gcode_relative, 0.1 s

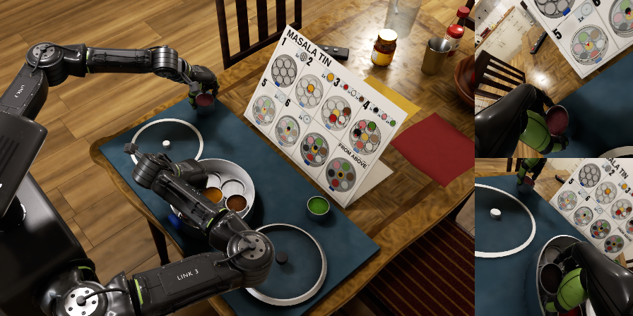R 414 15 51, 1 0 -100, 99 10 1, 43, tips 15 7 125, 14 86 126, 6 43 67, -10 42 59, -22 41 54. L 638 244 49, 0 0 -100, -100 0 0, 36, tips 15 -11 125, 15 -79 126, 6 -44 74, -10 -40 66, -21 -40 60. Base. Camera 38 -652 1158, 38 48 -79, 77 -63 0

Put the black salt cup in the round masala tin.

T1 G91 G1 X0.0 Y0.0 Z0.0 A0.0 B0.0 C0.0 S41.6
T1 M100 (middle) 0.0 1.0 1.2
T1 M100 (ring) 0.0 1.6 -1.0
T1 M100 (little) -1.2 0.4 -1.1
T2 G91 G1 X0.0 Y0.0 Z0.0 A0.0 B0.0 C0.0 S18.7
T2 M100 (thumb) 0.0 -4.4 0.0
T2 M100 (index) -0.1 4.4 0.0
T2 M100 (middle) 0.0 0.0 -1.0
T2 M100 (ring) 0.0 0.0 -1.0
